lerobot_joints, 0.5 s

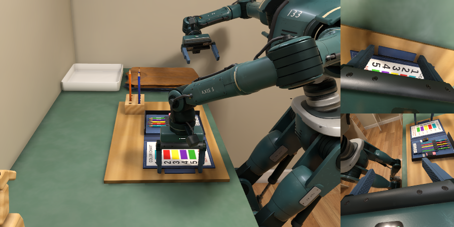R joints 71 86 -85 111 -31 72 -90, 325 -251 196, -17 87 -46, 98 16 -8, 110. L joints 96 47 -124 99 90 -60 -40, 455 256 24, 0 0 -100, 100 -1 0, 102. Torso joints 374. Base. Camera 546 1025 545, -7 -91 -42, -100 6 3
{"right_j1.pos": 70.9, "right_j2.pos": 86.5, "right_j3.pos": -84.6, "right_j4.pos": 110.8, "right_j5.pos": -31.1, "right_j6.pos": 72.4, "right_j7.pos": -90.0, "right_grip.pos": 100, "left_j1.pos": 95.8, "left_j2.pos": 46.9, "left_j3.pos": -123.6, "left_j4.pos": 98.6, "left_j5.pos": 89.6, "left_j6.pos": -60.5, "left_j7.pos": -39.7, "left_grip.pos": 93, "t1.pos": 373.7, "forward.pos": 0.0, "left.pos": 0.0, "turn_left.pos": 0.0}

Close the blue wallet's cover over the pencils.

{"right_j1.pos": 70.9, "right_j2.pos": 86.4, "right_j3.pos": -84.5, "right_j4.pos": 110.8, "right_j5.pos": -31.1, "right_j6.pos": 72.5, "right_j7.pos": -90.0, "right_grip.pos": 100, "left_j1.pos": 95.6, "left_j2.pos": 46.9, "left_j3.pos": -123.6, "left_j4.pos": 98.4, "left_j5.pos": 89.6, "left_j6.pos": -60.4, "left_j7.pos": -39.8, "left_grip.pos": 75, "t1.pos": 373.6, "forward.pos": 0.0, "left.pos": -0.1, "turn_left.pos": 0.0}
